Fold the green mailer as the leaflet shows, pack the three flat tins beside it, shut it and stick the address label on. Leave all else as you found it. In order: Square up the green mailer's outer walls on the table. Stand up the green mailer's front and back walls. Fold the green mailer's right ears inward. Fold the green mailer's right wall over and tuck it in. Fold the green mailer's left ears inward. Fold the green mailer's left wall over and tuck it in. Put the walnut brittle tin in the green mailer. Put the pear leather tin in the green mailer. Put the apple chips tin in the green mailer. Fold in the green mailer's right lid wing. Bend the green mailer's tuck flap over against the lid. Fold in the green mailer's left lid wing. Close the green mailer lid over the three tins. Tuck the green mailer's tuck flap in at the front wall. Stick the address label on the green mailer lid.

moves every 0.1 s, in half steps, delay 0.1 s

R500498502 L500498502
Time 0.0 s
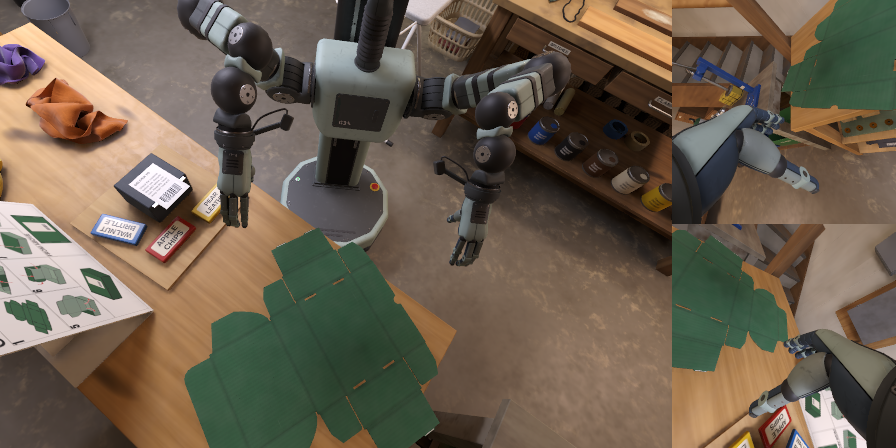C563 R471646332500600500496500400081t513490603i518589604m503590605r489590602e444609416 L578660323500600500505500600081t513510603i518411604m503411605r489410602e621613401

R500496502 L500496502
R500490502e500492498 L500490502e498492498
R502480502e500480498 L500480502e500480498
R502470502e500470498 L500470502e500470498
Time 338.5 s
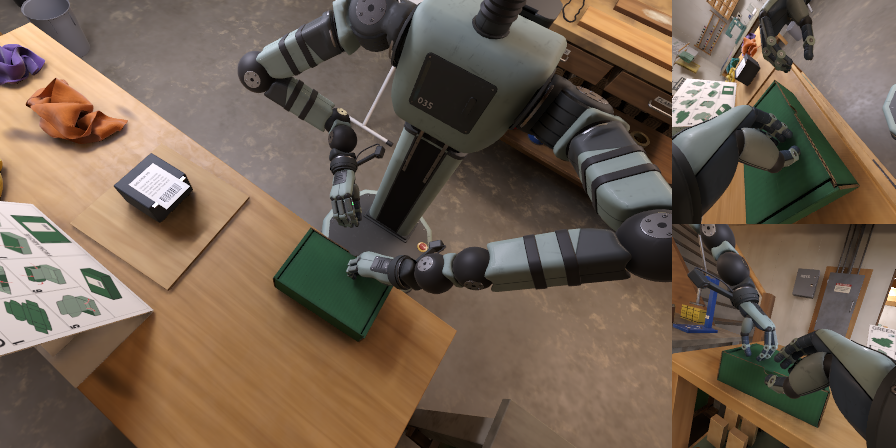C563 R529673340540560431455447428020t513523604i518556605m504556605r489556602e467645420 L535681310499600500590501456017t514470602i517444604m504439605r489436602e612588292

R504498500
R504498498 Lt500508501m499497501
Lm500497501
R502500500 Lt500505500
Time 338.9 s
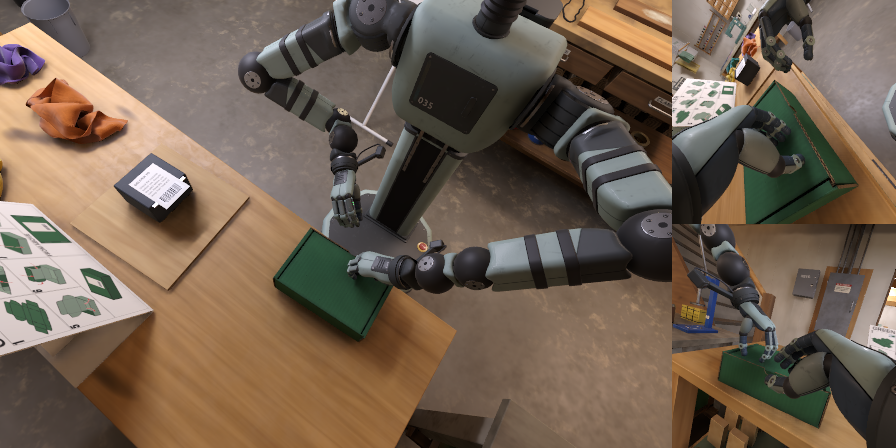C563 R529673340540560431455447428020t513523604i518556605m504556605r489556602e467646420 L536681310499600500590501456032t513482604i517437605m503438605r489436602e612588292

Lt500506500m500496501
hold
R488498501504494504500t500496500i500504500m500504500r500504500 L502488500t500504501
R464498502513484513500t500495500i500505500m500505500r500505500 L502464498m500496502
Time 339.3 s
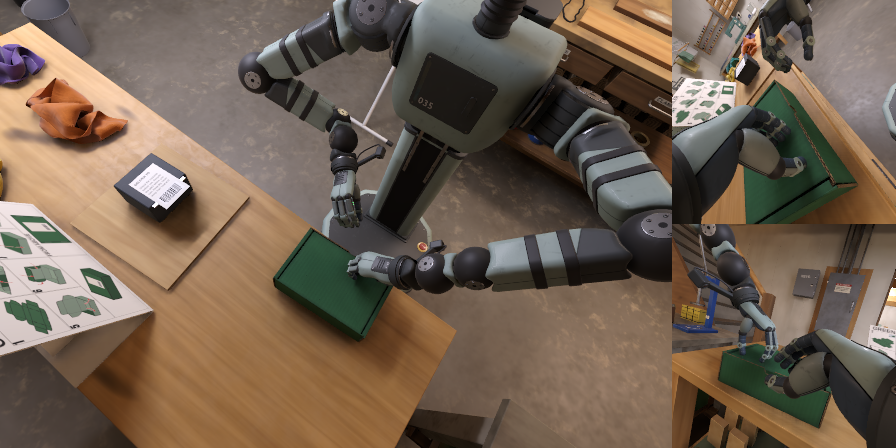C563 R529673340540560431456447428020t513523604i518556605m504556605r489556602e467646420 L536681310500600500590500456037t513487604i517436605m503437605r489436602e612588292

R442498503519478521500r500505500 L499446480t500499501m500499501
R436498505523476523500t500497500 L499442450502500498500t500497500m500502500
R436498505523476523500 L498446424506500498500
R438498503523476523500e491418556 L500452412508498498500m500502499
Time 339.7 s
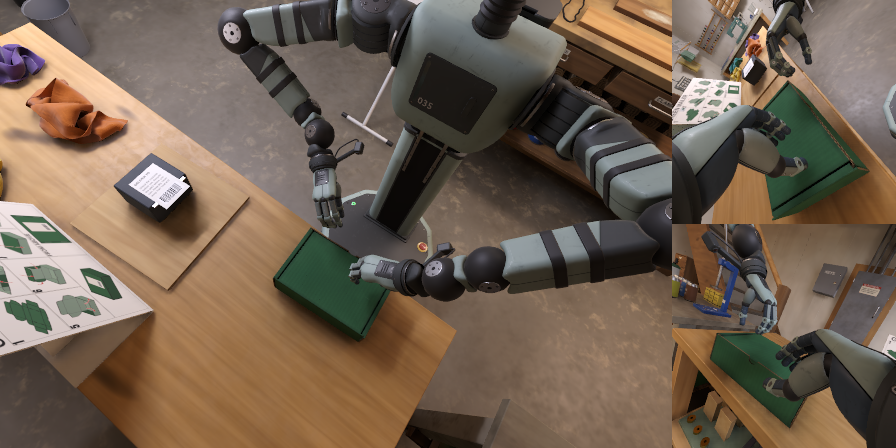C563 R516673341540576448478453414030t513518604i518560605m504561605r489562602e458620430 L535669301501600502590500456037t513486605i517436605m503436606r489436602e615581294

R438498503525476523500e498434546 L500458414506498498500
R440498505525476523500 L500464428504500498500t500499500
R440498505523476523500 L500476452504500498500
R440498505523476523500 L501490478
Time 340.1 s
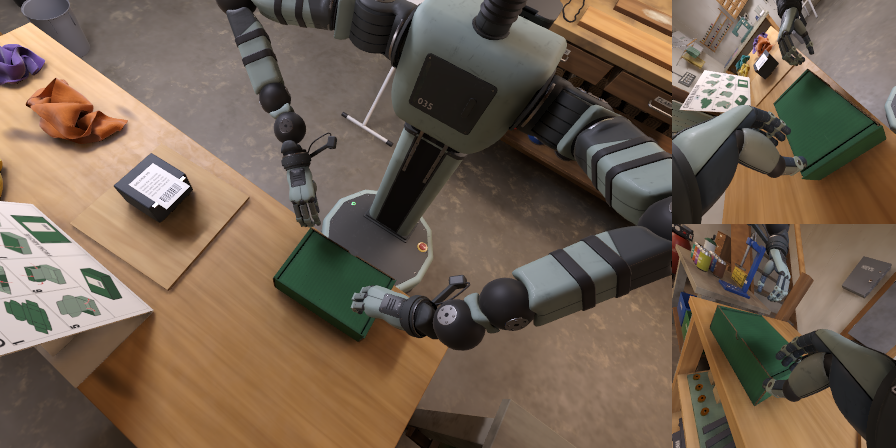C563 R503674342533589468501466406030t513518604i518560605m504561605r489562602e458609437 L535662286502600507590501457036t513485605i517436605m503437605r489436602e614581294

R440498503525476523500 L502496496500500500500
R442498503523476523500
R444498503523476523500
R444498503523476523500
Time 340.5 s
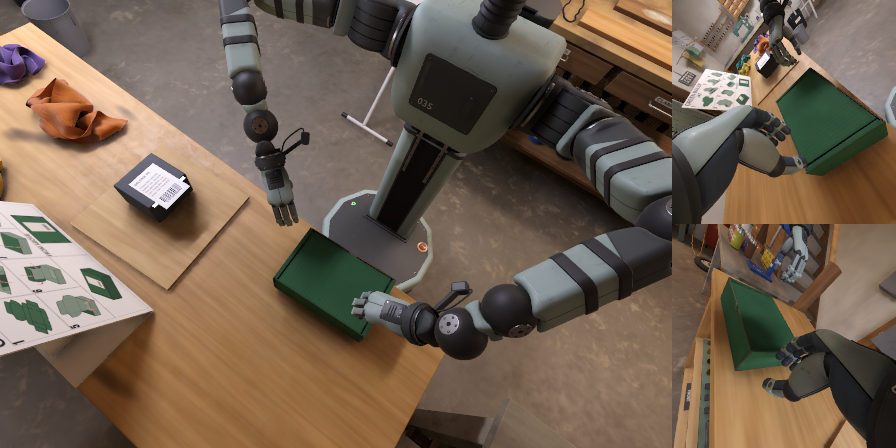C563 R491674343523596486519481404030t513518604i518560605m504561605r489562602e457603435 L535661285502600507590501457036t513485605i517436605m503437605r489436602e614581294

R442498503523476523500
R442498503523476523500
R444498503523476523500
R444500503523476523500
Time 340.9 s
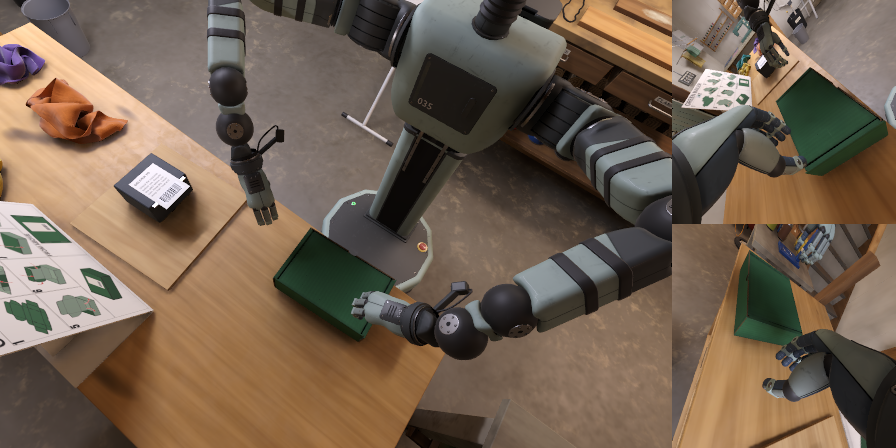C563 R478674344507600505538502407030t513518604i518560605m504561605r489562602e457596427 L535661285502600507590501457036t513485605i517436605m503437605r489436602e614581294

R444500503523476523500
R444498503523476523500
R446500505521476523500
R446500503521474523500
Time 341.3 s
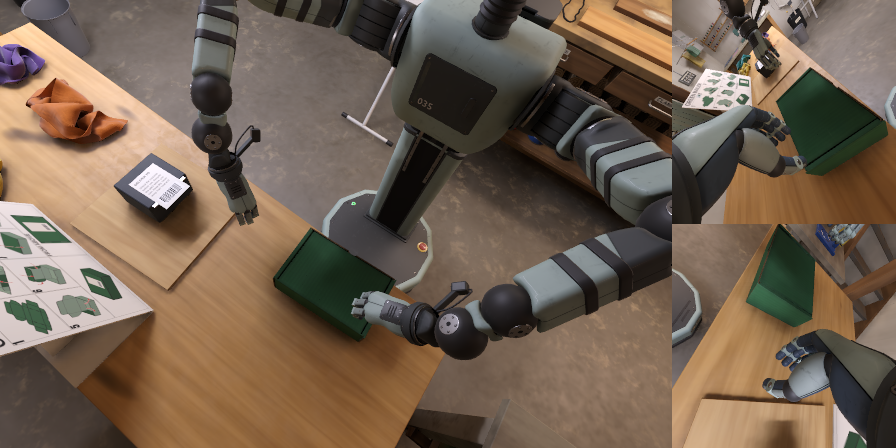C563 R464675345489597521551524418030t513518604i518560605m504561605r489562602e459589415 L535661285502600507590501457036t513485605i517436605m503437605r489436602e614581294

R444500503523476523500e517484435
R444500505523476525500
R444502505523476525500
R444502505521476523500
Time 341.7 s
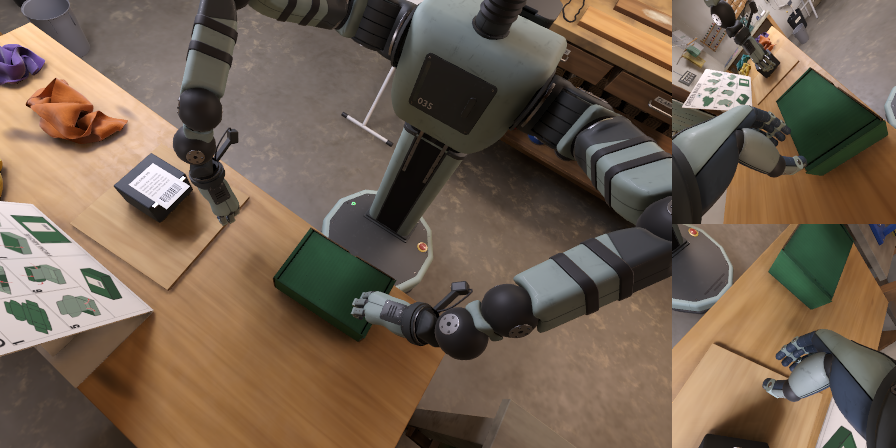C563 R451675346468589532559545433030t513518604i518560605m504561605r489562602e462584403 L535661285502600507590501457036t513485605i517436605m503437605r489436602e614580294

R444502505521476523500
R446502507523476523500
R446500505523476523500
R446500505521476523500
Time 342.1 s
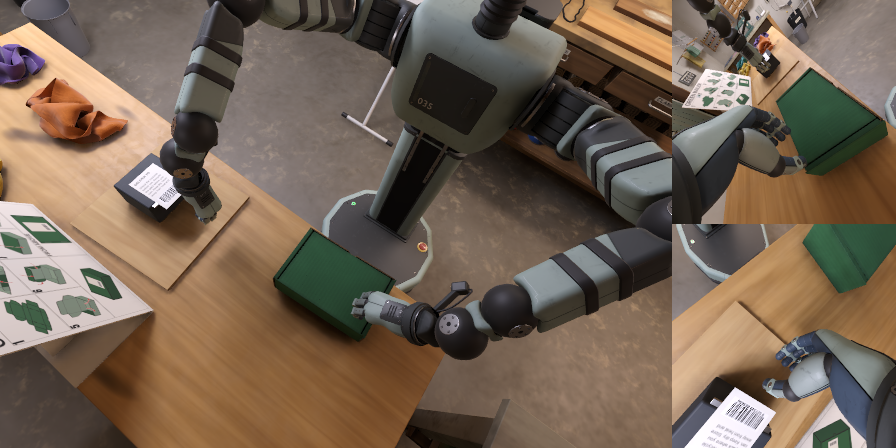C563 R437675347445575538560567456030t513518604i518560605m504561605r489562602e469583387 L535661285502600507590501457036t513485605i517436605m503437605r489436602e614580294

R460500506515482519500
R482500505507490510500
hold
R502498502500500500500
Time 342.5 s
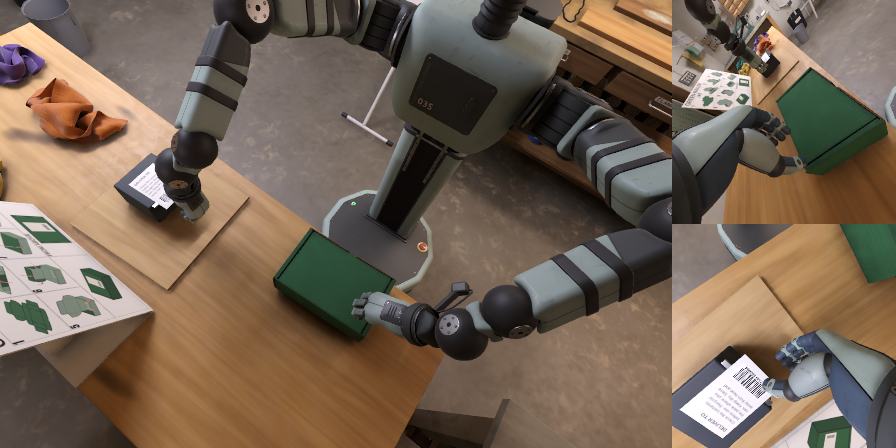C563 R431675348436567538557574466030t513518604i518560605m504561605r489562602e472584383 L535662285502600507590501457036t513485605i517436605m503437605r489436602e614580294

hold
hold
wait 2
L504500502
hold
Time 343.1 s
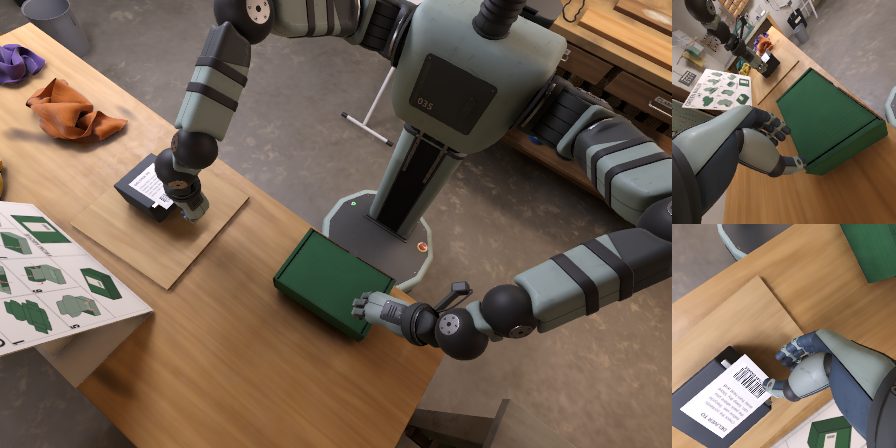C563 R431675348436567538558574466030t513518604i518560605m504561605r489562602e472584382 L535661285502600507590501457036t513485605i517436605m503437605r489436602e614580294

hold
L502498502
hold
R500498504
R489500511
R477502519500502500500
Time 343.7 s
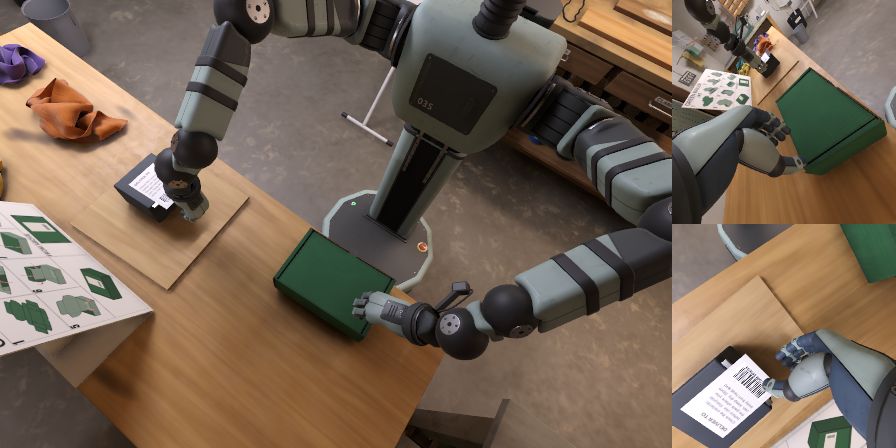C563 R430675348436567538558574466030t513518604i518560605m504561605r489562602e472584382 L535662285502600507590501457036t513485605i517436605m503437605r489436602e614580294

R473506521
R477508517
R483508515
R487506513
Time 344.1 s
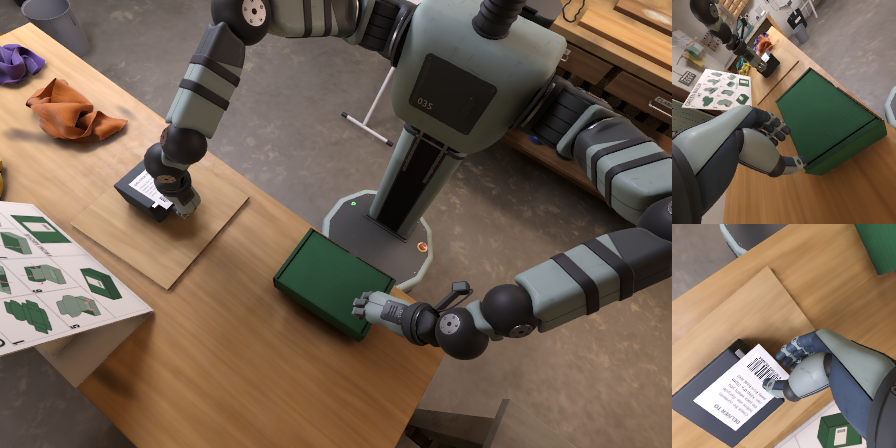C563 R425677351437567539557574465030t513518604i518560605m504561605r489562602e471586384 L535662285502600507590501457036t513485605i517436605m503437605r489436602e614580294

R492502508
R498498504
hold
hold
Rt500501500i500498500m500498500r500498500
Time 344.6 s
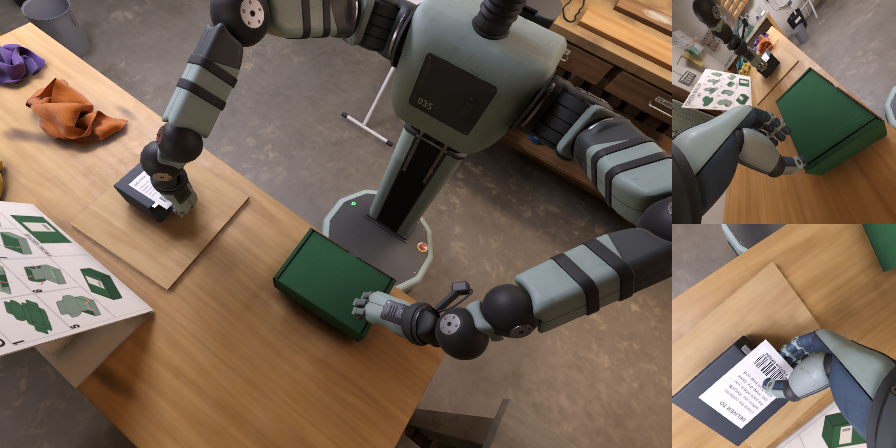C563 R423678353437567539557574465030t513518604i518560605m504561605r489562602e470587384 L535662285502600507590501457036t513485605i517436605m503437605r489436602e614580294

Rt500504500i500495500m500495500r500495500
Ri500495500
Rt500504500i500494500m500495500r500495500
Rt500504500i500494500m500495500r500495500
Ri500494500m500495500r500495500
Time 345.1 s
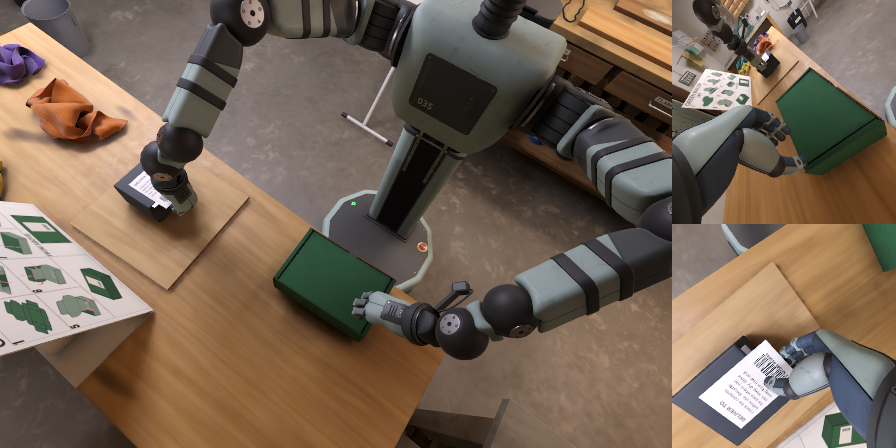C563 R423678353437567539557574465021t513522604i518555606m504555605r489556602e470587384 L535662285502600507590501457036t513485605i517436605m503437605r489436602e614580294

Rt500503500i500494500m500495500r500495500
Rt500503500i500494500m500495500r500495500
Rt500504500i500494500m500495500r500495500
Ri500494500m500495500r500495500
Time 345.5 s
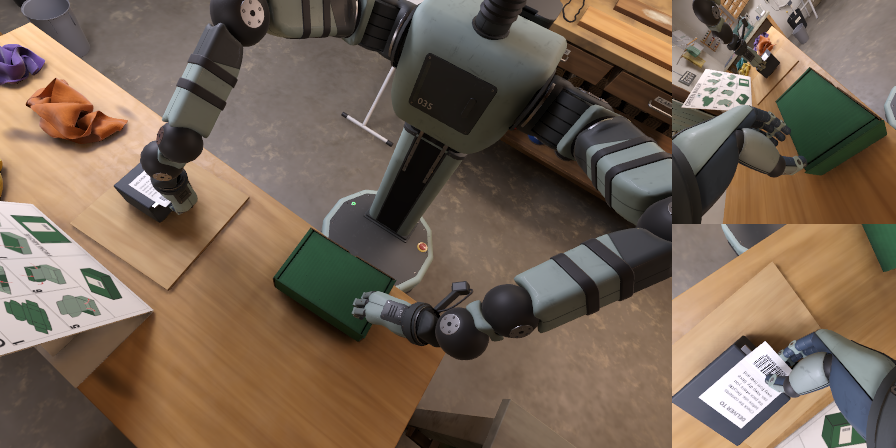C563 R423678353437567539557574465012t513525604i518548606m504550605r489551602e470587384 L535662285502600507590501457036t513485605i517436605m503437605r489436602e614580294

Rt500504500i499495499m500494499r500495500
Rt500504500r500495500
Rt500504500r500496500
Rt500504500m500498500
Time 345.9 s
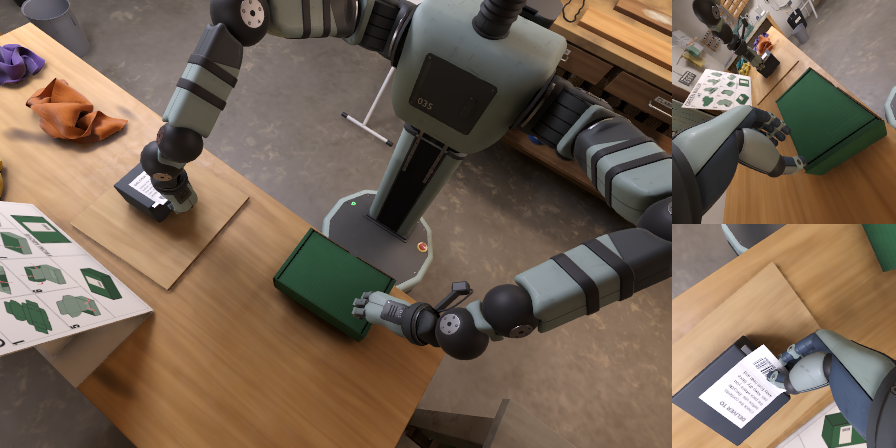C563 R423678353437567539557574465001t513529604i517542605m504543605r489545602e470587384 L535662285502600507590501457036t513485605i517436605m503437605r489436602e614580294

Rt500502500m500501500r500498500
Rt500506498i500497499m500499500r500495500
Rt501512495i500492497m500497498
Rt502517493i499489496m500496498
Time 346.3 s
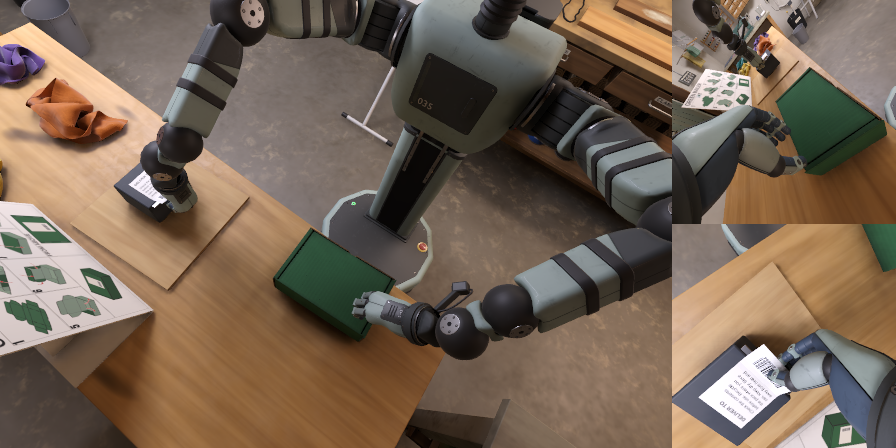C563 R423678353437567539557574465000t513532604i517543605m504543605r489540603e470587384 L535662285502600507590501457036t513485605i517436605m503437605r489436602e614580294

Rm500495497
Ri499489495
hold
R504496500t502516493m500496498
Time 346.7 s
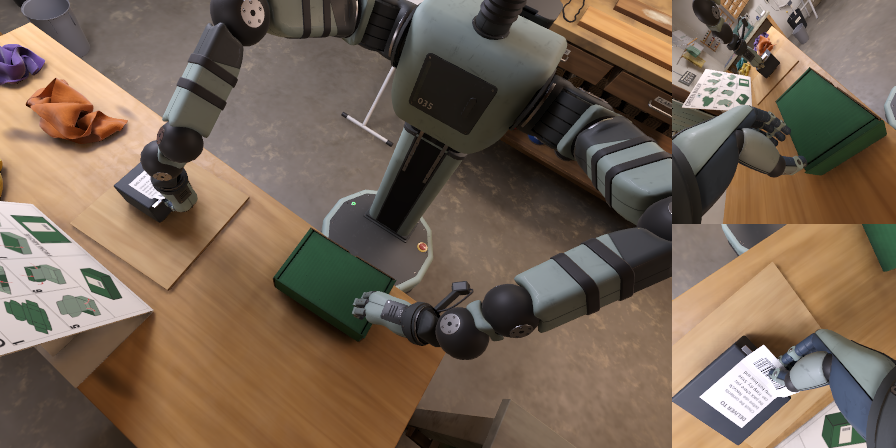C563 R423677353437567539557574465000t513532604i517541605m503542604r489538602e470587384 L535662285502600507590501457036t513485605i517436605m503437605r489436602e614580294

R506492502498500502500t500517493i496491496m500497499
R506490502
hold
hold
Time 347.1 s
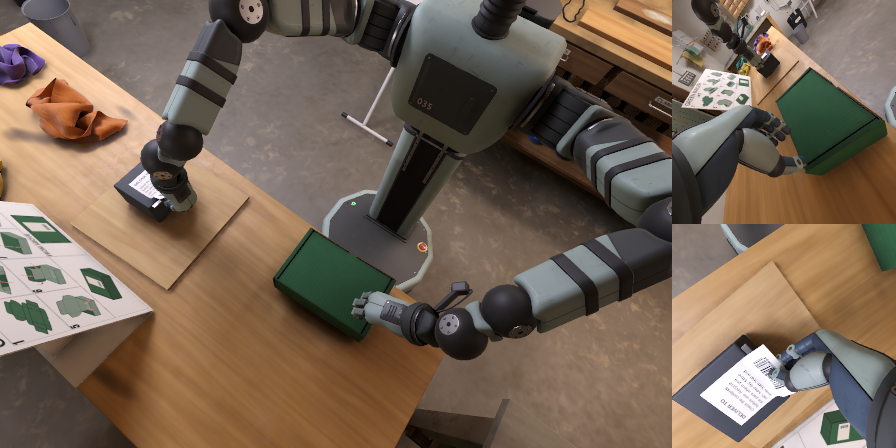C563 R423676353436567538557574464000t512533604i517541605m503542605r489538602e470586385 L535661285502600507590501457036t513485605i517436605m503437605r489436602e614580294

Rt503516494m501495498
hold
hold
hold
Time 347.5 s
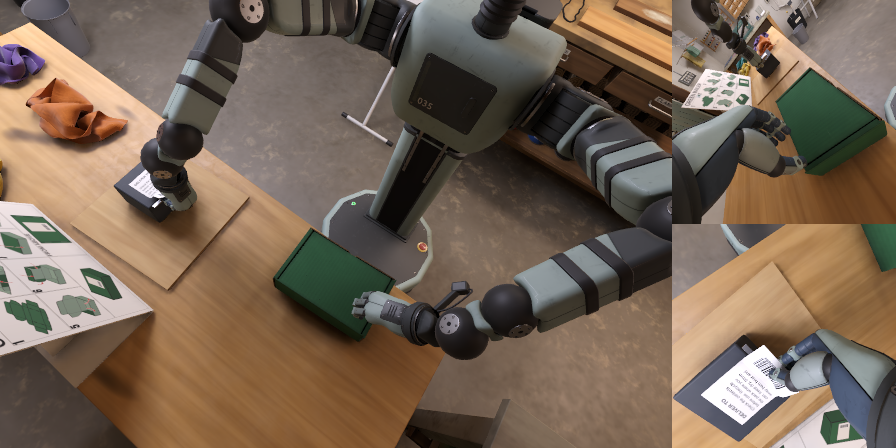C563 R423677353436567538557574465000t513533604i516541605m503542605r489538602e470586385 L535662285502600507590501457036t513485605i517436605m503437605r489436602e614580294

hold
hold
R506486496
R510470495502500498500
R519456489e510486495
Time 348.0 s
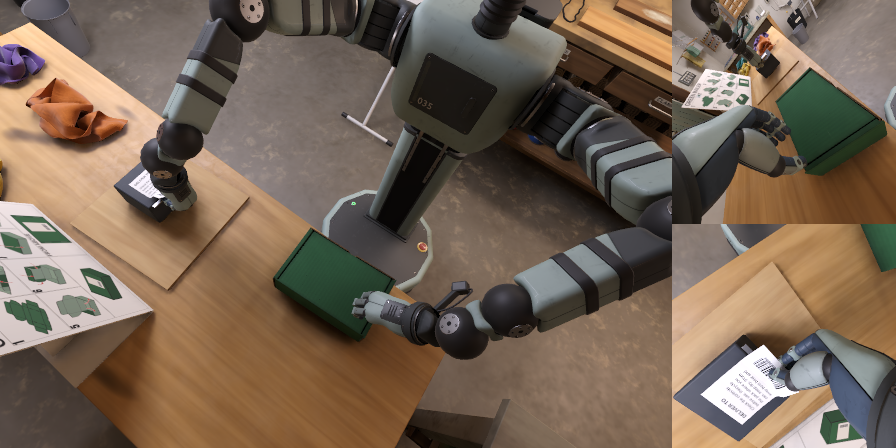C563 R423675352436567538557574465000t513533604i516541605m503541605r489538602e471584385 L535662285502600507590501457036t513485605i517436605m503437605r489436602e614580294

R523446489
R527440489500498500500
R527434487500496500500
R522426493500488500500
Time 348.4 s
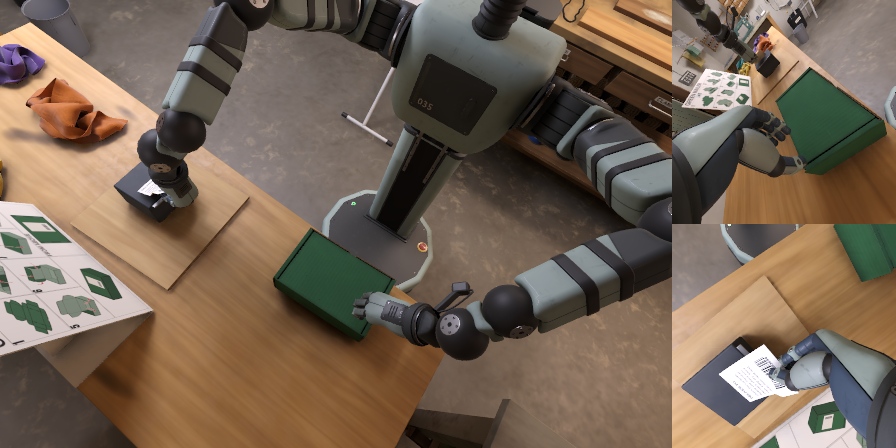C563 R427665349436567538558574466000t513533604i516541605m503541605r489538602e472579385 L535662285502600507590501457036t513485605i517436605m503437605r489436602e614580294

R522422495500480500500
R551440483500470500500
R582464468502460500500t501515494i500489495
R600482461502456500500e526470495
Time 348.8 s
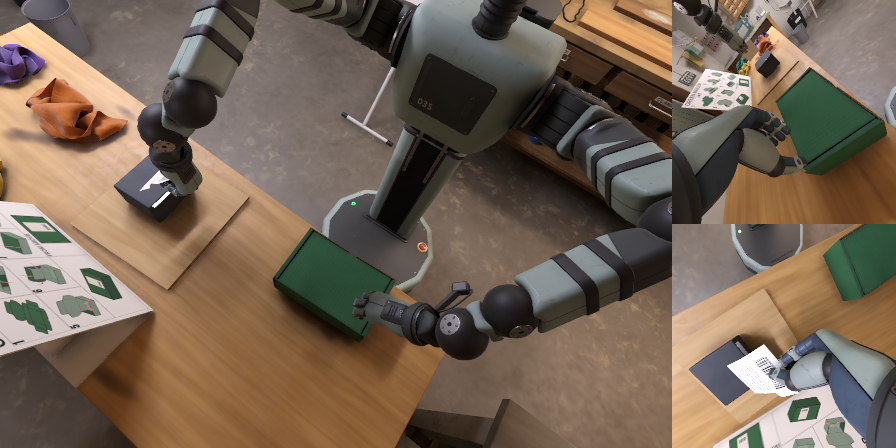C563 R434651346432567528562574474000t513533604i516541605m503541605r489538602e477568388 L535662285502600507590501457036t513485605i517436605m503437605r489436602e614581294

R606490455500454500500e524478491
R606494455500454500500e529480485
R604496457500450500500e531482482
R606500459500448498500
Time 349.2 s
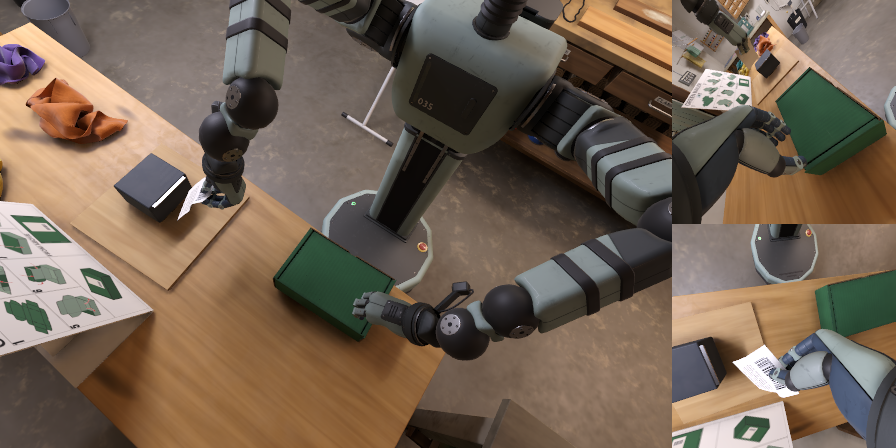C563 R455648336426567505567575496000t512533604i515541605m503541605r489538602e483562387 L535662285502600507590501457036t513485605i517436605m503437605r489436602e614581294

R604502459500446498500
R602504457500446500500
R602506457500446500500
R602510457500446500500e536502466
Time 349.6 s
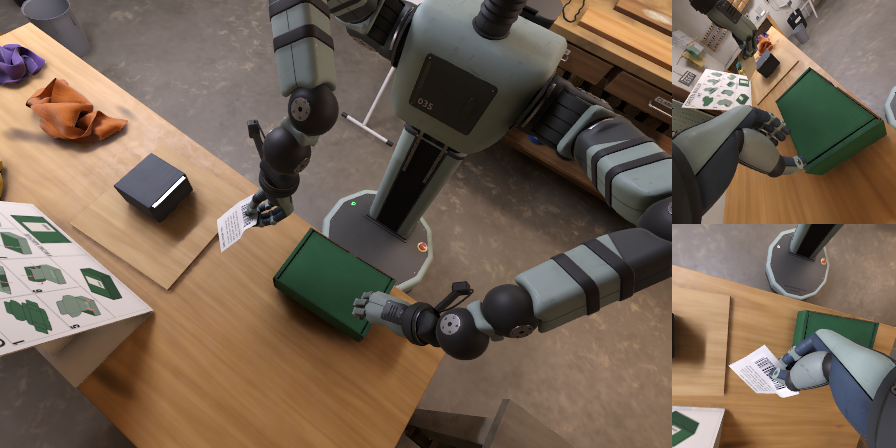C563 R480649325431567472562574525000t512533604i515541605m503541605r489538602e493558381 L535662285502600507590501457036t513485605i517436605m503437605r489436602e614581294

R602512457500446498500
R598514459500446498500
R596514459500446500500
R588514464500452500500
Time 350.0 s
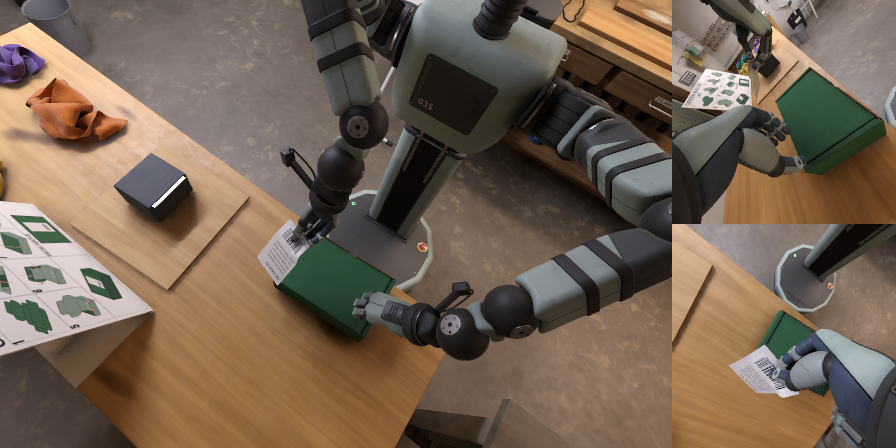C563 R499651316445567451550574545000t512533604i515541605m503541605r489538602e499558376 L535662285502600507590501457036t513485605i517436605m503437605r489436602e614581294

R572512470500462500500
R541506484498478500500
hold
R498498504
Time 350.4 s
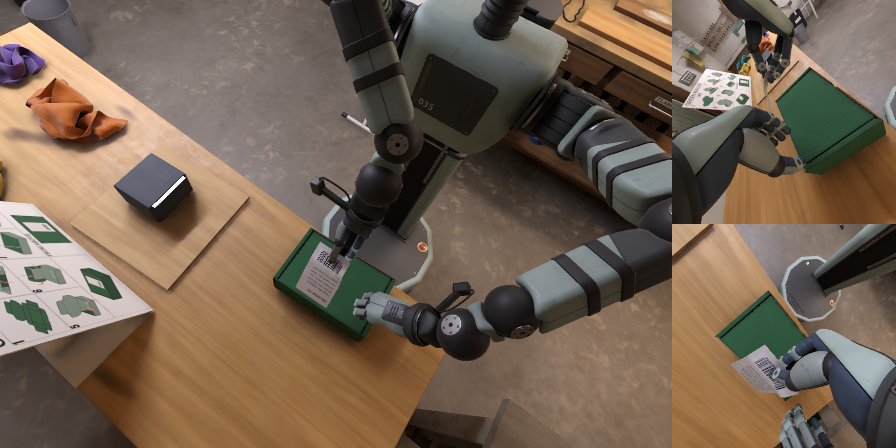C563 R515654309460567437535574557000t512533604i515541605m503541605r489538602e507559370 L536662285502600507590501457036t513485605i517436605m503437605r489436602e614581294

R496498504500500498500
hold
hold
hold
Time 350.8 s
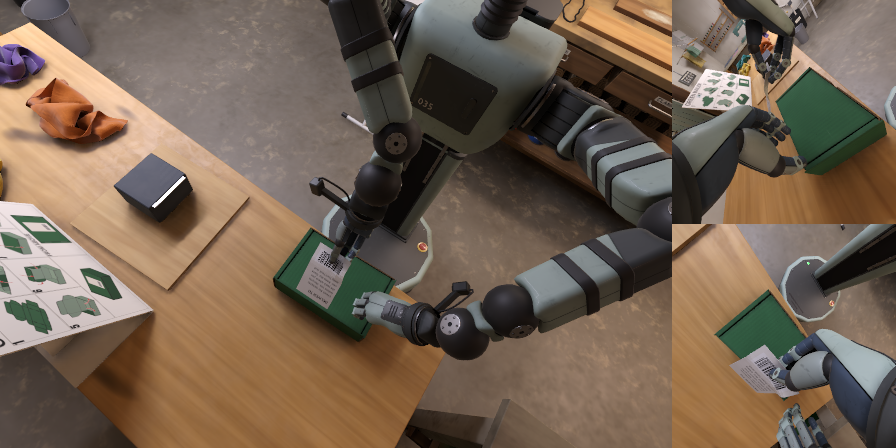C563 R514654309461567437535574557000t512533604i515541605m503541605r489538602e507559371 L535662285502600507590501457036t513485605i517436605m503437605r489436602e614581294

hold
R498498504
R496498506
hold
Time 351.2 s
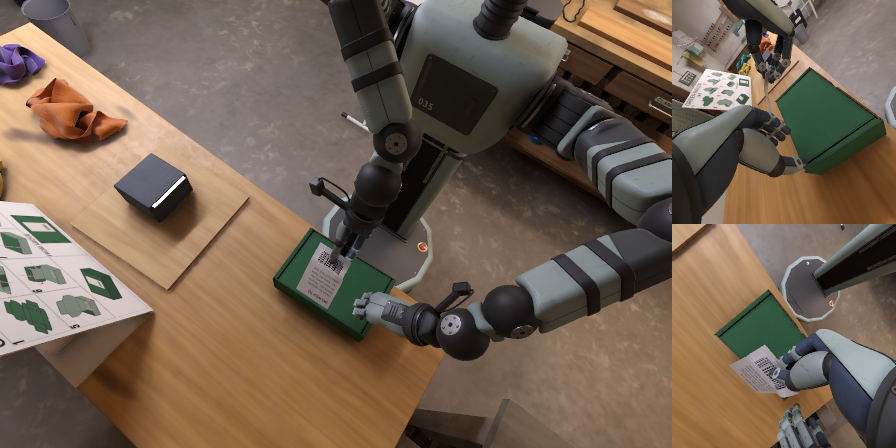C563 R514654309461567437536574557000t512533604i515541605m503541605r489538602e507559371 L535662285502600507590501457036t513485605i517436605m503437605r489436602e614581294

hold
hold
R501516510
R505534518498500502500i501488495m500495497
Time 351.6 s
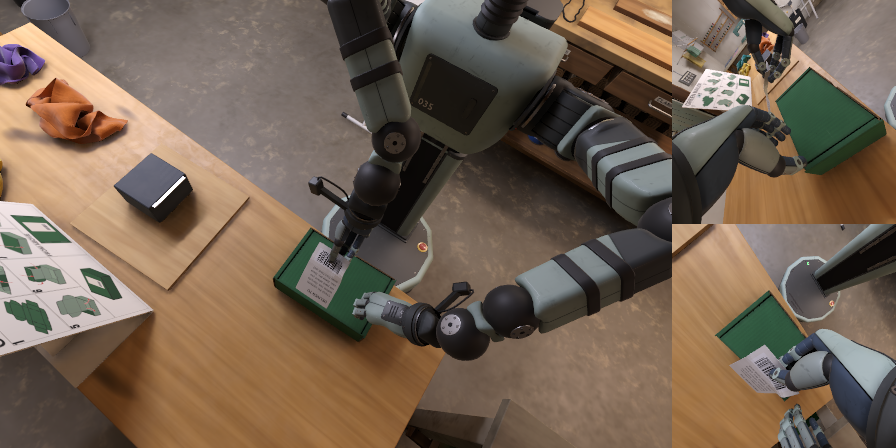C563 R514654309461567437535574557000t512533604i515541605m503541605r489538602e507559371 L535662285502600507590501457036t513485605i517436605m503437605r489436602e614581294

R505540520
R505536516
R505530512i497493497m501496498
R505526512t500517493i496496498
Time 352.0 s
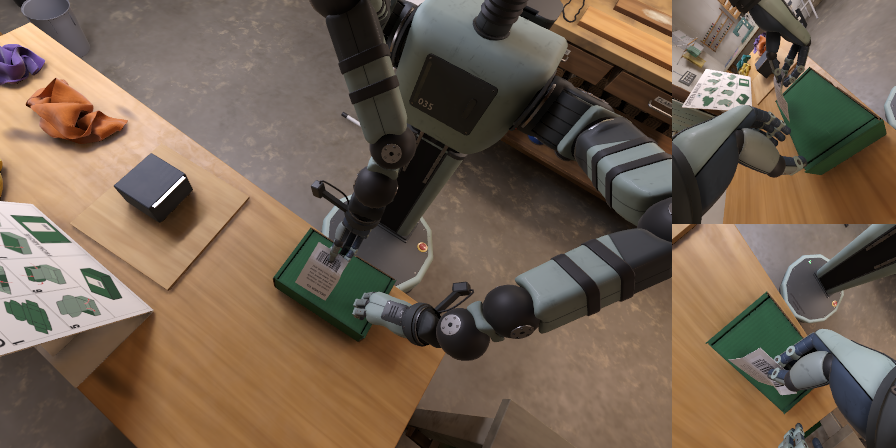C563 R515662312461567437535575557000t514532604i521538604m503541605r489538602e506562369 L535662285502600507590501457036t513485605i517436605m503437605r489436602e614581294

R505522514
R507520516i498492496m501495497 L496500508
R509522518t501514494i499489495 L471504523
R509524516 L444510539
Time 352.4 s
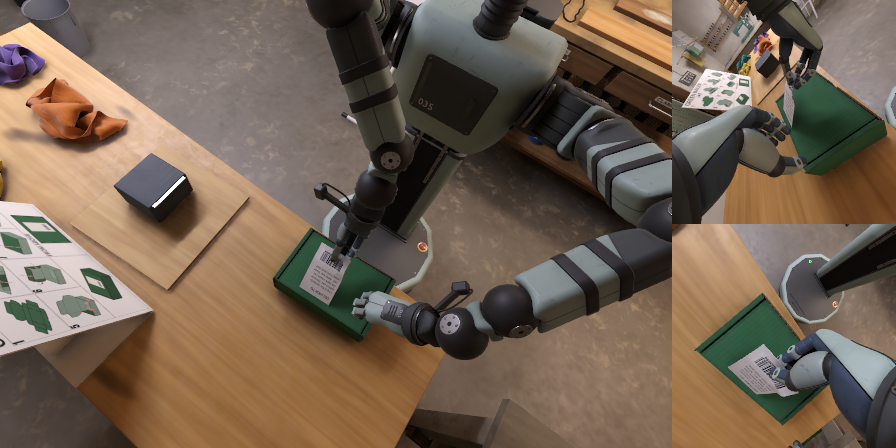C563 R517667315461567437535575557000t512533604i517541605m504541605r489538602e506564367 L535662285502600507590501457036t513485605i517436605m503437605r489436602e614581294

R505524514 L425516550
R505524514t501515494i499489495m500494497 L421522552e434530503
R505524514 L430532547
R507522510 L444538539
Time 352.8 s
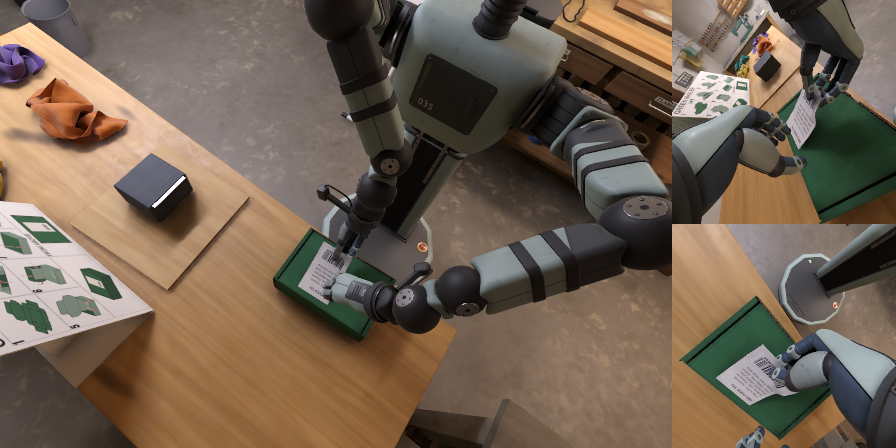C563 R518673318461567437535575557000t513533604i518541605m504541605r489538602e507567364 L518667296502600507590501457036t513485605i517436605m503437605r489436602e599586295

R506514506 L454540534
L461540528
L471536521
L483530513
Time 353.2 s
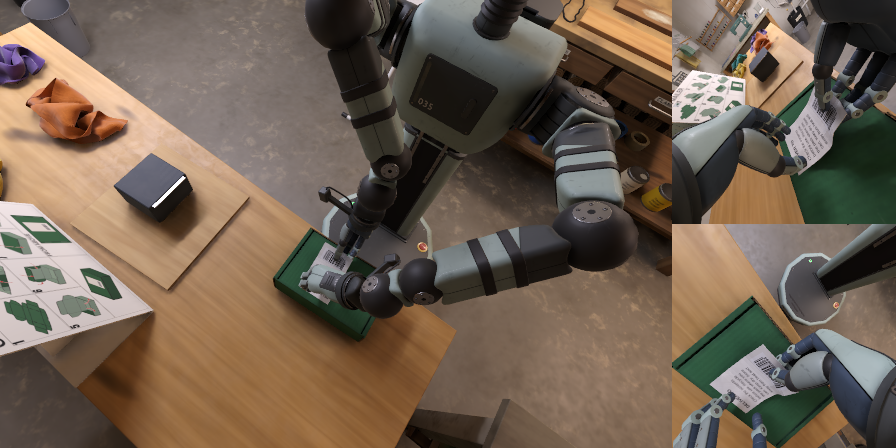C563 R519675318461567437535575557000t513533604i518541605m504541605r489538602e507569363 L509676302502600507590501457036t513485605i517436605m503437605r489436602e590592297

L494524506
L500520502
L502512502
hold
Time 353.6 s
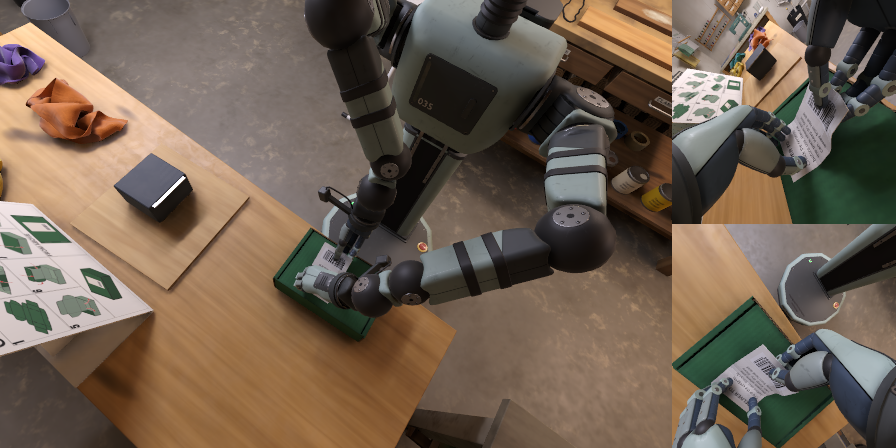C563 R519675318461567437535575557000t513533604i518541605m504541605r489538602e507569363 L508680303502600507590502457036t513485605i517436605m503437605r489436602e589594297

hold
Rt501512496i499492497m500496498 L502506502
Rt500504499i500497499m500498499 L502510502
Rt500499500i500501500m500501500
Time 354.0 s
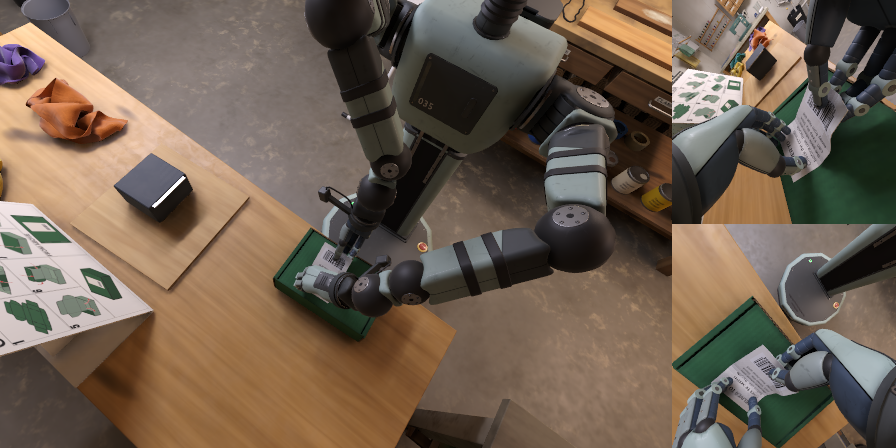C563 R519675318461567437535575557000t513533604i518541605m504541605r489538602e507569363 L508680303501600507590502457036t513485605i517436605m503437605r489436602e588595297

Rr500501500 Lt499499499m500499501
Ri500504501m500501500r500502500 Lt499498499
Rt500500499i500506501m500502500
Rt500498499i500506500m500504500r500504500
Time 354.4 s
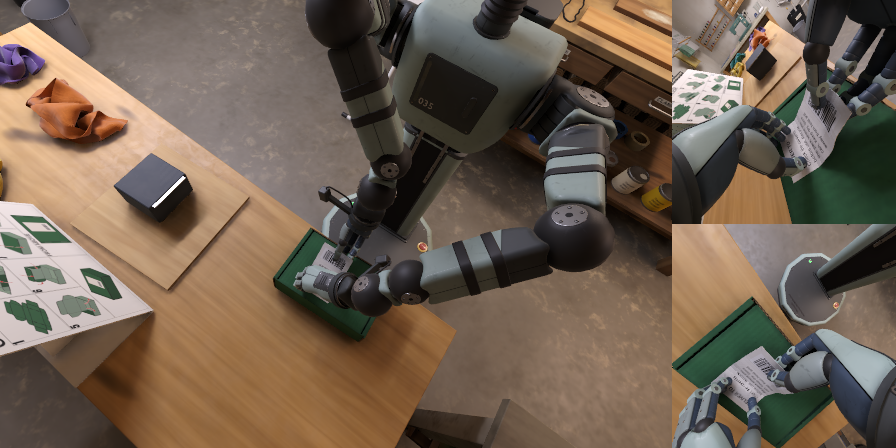C563 R519675318461567437535575557000t513530604i518541605m504543605r489539602e507569363 L508680303501600507590502457035t513485604i517436605m503438604r489436602e588595297

Rt500493499i500510499m500509500r500507500 Lm500498501
Rt500491500i500518498m500511500r500511500 Lm500497502
Rt500493501i500517497r500514501
Rt500497501i500515497m500506500r500511500
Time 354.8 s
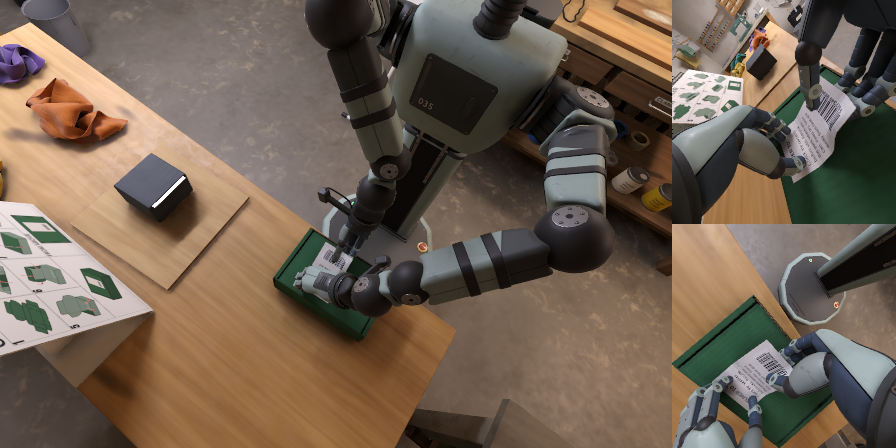C563 R518675318461566437535575556017t513524604i518554604m504552605r489547602e507569363 L508680303501600507590502457035t513485604i517436605m504438604r489436602e588595297

R505496510500502500500t500500501i500503501r500506500 Lt499498500m499496502
R509494516500504500500i500496502m500502499 Lt500499500
R511494521500506500500i500493502 Lt500499501
R513492523502506498500i500494501 Lm499495502
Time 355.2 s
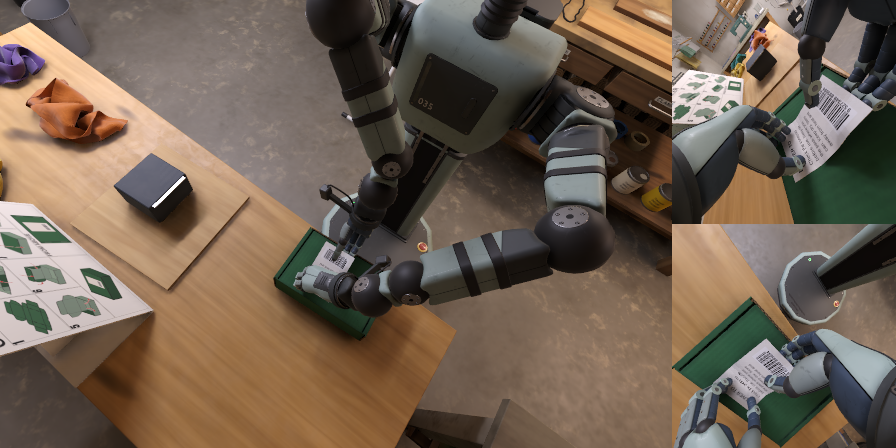C563 R519674319459566437536575555023t513523605i518560605m504557606r489556602e507568363 L508680303501600507590502457034t512484604i517436605m504438605r489436602e588595297

R514484535502514498500m499500499
R511478551500524498500
R501472562500532500500m500499500e489478521 Lt497501500
R491470560500534500500
